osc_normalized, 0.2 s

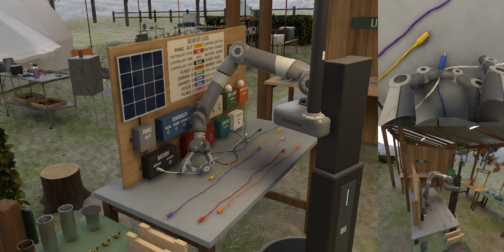R 421 401 13, -33 28 -90, 40 91 14, 0, tips 0 -13 158, 30 96 176, 0 8 157, -30 103 172. Base. Camera -923 1364 851, 78 -53 -33, -57 -82 -4

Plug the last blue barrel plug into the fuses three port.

[-0.002, -0.002, -0.004, -0.007, 0.003, 0.000, 1.00, 0.000, -0.023, 0.014, 0.000, 0.034, -0.012, 0.000, 0.035, 0.023, 0.000, 0.011, -0.012, 0.000, 0.000, 0.000]
